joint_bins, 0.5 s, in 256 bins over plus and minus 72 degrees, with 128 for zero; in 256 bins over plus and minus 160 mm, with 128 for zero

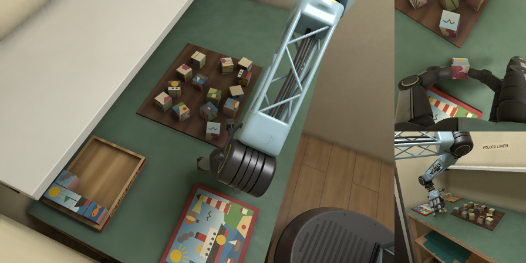R joints 24 80 61 121 -109 87 -118, 598 126 51, 27 -40 -88, -79 -61 4, 32, tips 0 -29 158, 30 113 167, 0 26 160, -30 110 168. Torso joints 618. Camera 482 459 738, 29 -45 -84, -83 -56 1

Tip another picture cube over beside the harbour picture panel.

122 130 125 129 126 131 133 28 128 128 128 128 128 128 128 128 128 128 128 128 129
